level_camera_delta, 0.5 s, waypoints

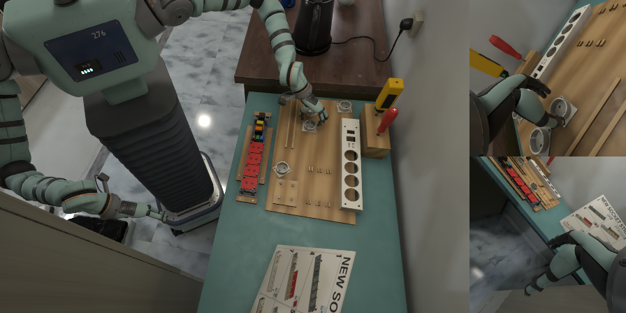R -322 710 225, 0 100 0, 99 0 -10, 81, tips 13 -10 103, 18 89 104, 3 90 105. L 208 762 585, 0 100 0, -90 0 44, 52, tips 13 -7 105, 18 -71 105, 4 -72 105. Base. Camera 819, -8 86 50, 100 9 0

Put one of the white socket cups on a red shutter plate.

R500500500t500500500 L501527500501499500499t500499500i500500500m500500500 B500500500
